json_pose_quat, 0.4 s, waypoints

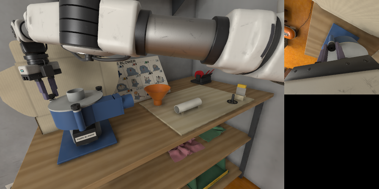R 775 436 207, -1 0 -100, 60 -80 0, 25. Base. Camera 186 326 362, 84 -40 -36, -46 -88 -9
{"arm": {"position": [0.775, 0.436, 0.207], "rotation": [0.000, -0.948, -0.317, 0.003], "gripper": 0.025}, "base": [0.000, 0.000, 0.000]}

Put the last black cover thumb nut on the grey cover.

{"arm": {"position": [0.775, 0.436, 0.203], "rotation": [-0.002, -0.963, -0.269, 0.003], "gripper": 0.000}}
